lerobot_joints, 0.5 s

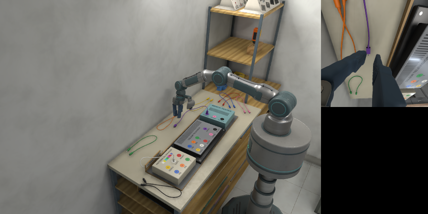R joints 24 77 48 17 63 -94, 700 -234 91, -1 29 -96, -87 46 15, 23. Torso joints 337. Base. Camera 315 1462 1325, 25 -80 -55, -96 -29 -2
{"j1.pos": 24.5, "j2.pos": 77.3, "j3.pos": 47.7, "j4.pos": 16.9, "j5.pos": 63.5, "j6.pos": -94.1, "grip.pos": 25, "t1.pos": 337.3, "forward.pos": 0.0, "left.pos": 0.0, "turn_left.pos": 0.0}

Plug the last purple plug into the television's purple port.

{"j1.pos": 21.9, "j2.pos": 81.4, "j3.pos": 42.1, "j4.pos": 15.9, "j5.pos": 62.9, "j6.pos": -95.0, "grip.pos": 25, "t1.pos": 337.3, "forward.pos": -0.1, "left.pos": -0.3, "turn_left.pos": 0.0}
